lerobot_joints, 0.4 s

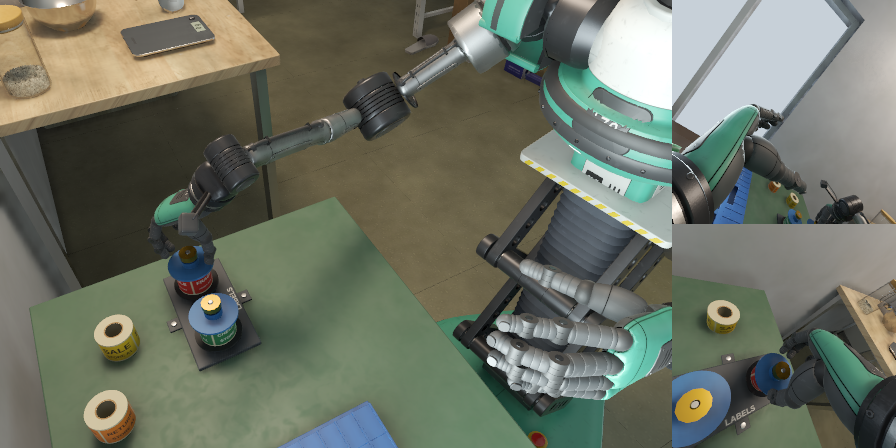R joints 50 25 -26 71 5 -89 64, 637 -346 96, 0 2 -100, 59 -81 -2, 60, tips 15 9 124, 24 84 125, 6 84 125, -10 41 65, -22 40 58. L joints 8 22 5 132 58 -34 53, 497 140 377, 41 -91 -2, -86 -38 -34, 96, tips 15 12 123, 21 -106 124, 4 -106 125, -13 -107 122, -28 -104 102. Torso joints 279. Camera 796 263 749, -43 -56 -71, -79 61 0
{"right_j1.pos": 50.3, "right_j2.pos": 25.5, "right_j3.pos": -26.1, "right_j4.pos": 70.7, "right_j5.pos": 4.5, "right_j6.pos": -89.4, "right_j7.pos": 63.8, "right_grip.pos": 63, "right_thumb_x.pos": 14.5, "right_thumb_y.pos": 8.8, "right_thumb_z.pos": 124.2, "right_index_x.pos": 23.7, "right_index_y.pos": 84.4, "right_index_z.pos": 125.2, "right_middle_x.pos": 6.2, "right_middle_y.pos": 84.1, "right_middle_z.pos": 125.5, "right_ring_x.pos": -10.1, "right_ring_y.pos": 40.5, "right_ring_z.pos": 65.0, "right_little_x.pos": -21.8, "right_little_y.pos": 39.8, "right_little_z.pos": 58.0, "left_j1.pos": 7.5, "left_j2.pos": 22.4, "left_j3.pos": 4.9, "left_j4.pos": 131.8, "left_j5.pos": 58.0, "left_j6.pos": -34.2, "left_j7.pos": 52.8, "left_grip.pos": 100, "left_thumb_x.pos": 15.0, "left_thumb_y.pos": 12.0, "left_thumb_z.pos": 123.1, "left_index_x.pos": 21.1, "left_index_y.pos": -105.6, "left_index_z.pos": 124.2, "left_middle_x.pos": 4.0, "left_middle_y.pos": -106.2, "left_middle_z.pos": 125.3, "left_ring_x.pos": -12.6, "left_ring_y.pos": -106.9, "left_ring_z.pos": 121.5, "left_little_x.pos": -28.1, "left_little_y.pos": -104.4, "left_little_z.pos": 102.2, "t1.pos": 278.8}

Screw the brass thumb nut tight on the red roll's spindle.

{"right_j1.pos": 51.1, "right_j2.pos": 25.7, "right_j3.pos": -25.7, "right_j4.pos": 71.9, "right_j5.pos": 4.8, "right_j6.pos": -91.2, "right_j7.pos": 63.2, "right_grip.pos": 63, "right_thumb_x.pos": 14.8, "right_thumb_y.pos": 8.3, "right_thumb_z.pos": 124.1, "right_index_x.pos": 23.6, "right_index_y.pos": 84.3, "right_index_z.pos": 125.3, "right_middle_x.pos": 6.1, "right_middle_y.pos": 84.3, "right_middle_z.pos": 125.5, "right_ring_x.pos": -10.1, "right_ring_y.pos": 40.3, "right_ring_z.pos": 66.4, "right_little_x.pos": -20.8, "right_little_y.pos": 38.7, "right_little_z.pos": 59.8, "left_j1.pos": 7.5, "left_j2.pos": 22.4, "left_j3.pos": 4.9, "left_j4.pos": 131.8, "left_j5.pos": 58.0, "left_j6.pos": -34.2, "left_j7.pos": 52.8, "left_grip.pos": 100, "left_thumb_x.pos": 15.0, "left_thumb_y.pos": 11.9, "left_thumb_z.pos": 123.1, "left_index_x.pos": 21.1, "left_index_y.pos": -105.6, "left_index_z.pos": 124.2, "left_middle_x.pos": 4.0, "left_middle_y.pos": -106.2, "left_middle_z.pos": 125.3, "left_ring_x.pos": -12.6, "left_ring_y.pos": -106.9, "left_ring_z.pos": 121.5, "left_little_x.pos": -28.1, "left_little_y.pos": -104.4, "left_little_z.pos": 102.2, "t1.pos": 278.8}
